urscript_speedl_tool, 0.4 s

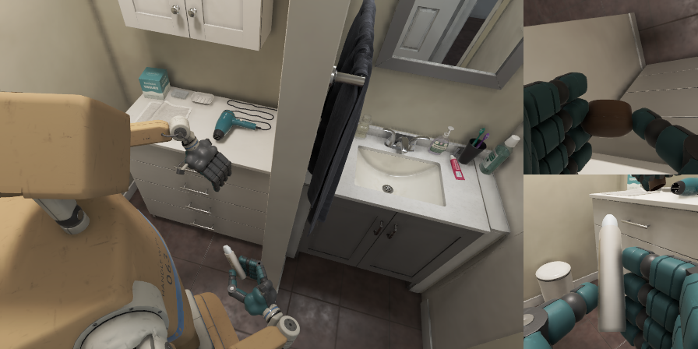R -34 1084 416, -60 14 79, 80 4 60, 20, tips 0 -24 179, 43 22 183, 14 22 183, -14 22 183, -43 22 183. L -147 969 764, 43 90 -12, -76 43 49, 43, tips 0 35 179, 43 -34 183, 14 -34 183, -14 -34 183, -43 -34 183. Camera 1916, 4 78 63, 100 -5 0

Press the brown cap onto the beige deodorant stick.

speedl(in_tool([0.018, -0.002, 0.020, -0.03, 0.06, 0.11]), a=5) # right
rq_move(246) # right
set_thumb([0.000, 0.000, 0.000]) # right
set_index([0.000, 0.000, 0.000]) # right
set_middle([0.000, 0.000, 0.000]) # right
set_ring([0.000, 0.000, 0.000]) # right
set_little([0.000, 0.000, 0.000]) # right
speedl(in_tool([0.184, -0.134, 0.033, 0.59, 0.25, 0.18]), a=5) # left
rq_move(208) # left
set_thumb([0.000, 0.000, 0.000]) # left
set_index([0.000, 0.000, 0.000]) # left
set_middle([0.000, 0.000, 0.000]) # left
set_ring([0.000, 0.000, 0.000]) # left
set_little([0.000, 0.000, 0.000]) # left
